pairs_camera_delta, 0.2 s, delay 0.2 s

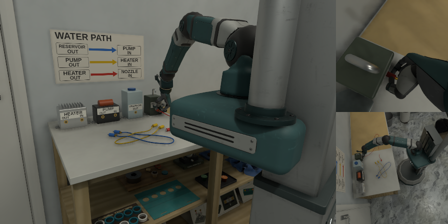R -66 -3 1239, -66 72 23, 69 46 55, 1, tips 16 36 106, 18 58 108, 6 45 63. Base. Camera 338, 2 -97 -25

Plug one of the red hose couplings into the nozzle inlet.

position x=+3 y=+1 z=-1 grip=-1 thumb thumb_x=+4 thumb_y=+18 thumb_z=-11 index index_x=+4 index_y=-19 index_z=-12 middle middle_x=+0 middle_y=+0 middle_z=+0 | base forward=+0 left=+0 turn_left=+0.1
